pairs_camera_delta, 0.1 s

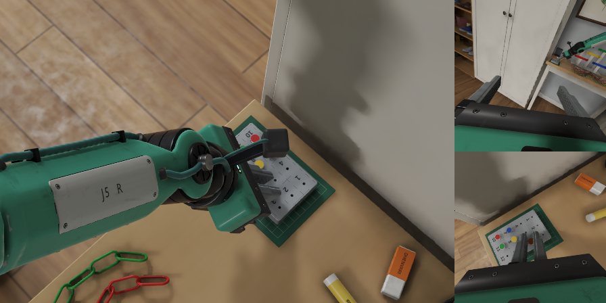R 46 41 911, 51 12 85, 39 85 -36, 12. L -495 -526 1014, 91 42 1, -36 79 -50, 110. Camera 886, 3 -40 -91

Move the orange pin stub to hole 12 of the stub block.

R: position x=+0 y=-3 z=-6 grip=-3 | L: position x=+0 y=+0 z=+0 rotation rx=+0.0 ry=+0.1 rz=+0.0
